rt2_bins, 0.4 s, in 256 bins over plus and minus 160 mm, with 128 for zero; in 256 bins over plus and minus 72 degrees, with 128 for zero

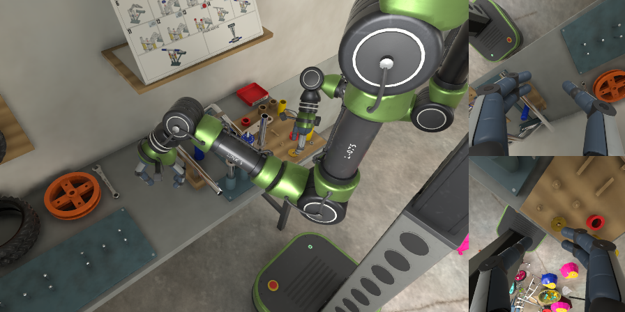R 328 -71 94, 3 2 -100, 64 -76 0, 45, tips 0 -31 146, 12 31 147, -12 31 147. L 420 413 234, 0 0 -100, 64 77 0, 49, tips 0 34 146, 12 -32 147, -12 -32 146. Base. Camera -62 656 960, 44 -46 -77, -69 -72 4

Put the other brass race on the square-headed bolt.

0 137 121 117 127 130 128 165 128 128 128 128 128 128 128 128 128 128 128 128 128 128 128 156 128 128 128 128 128 128 128 128 128 128 128 128
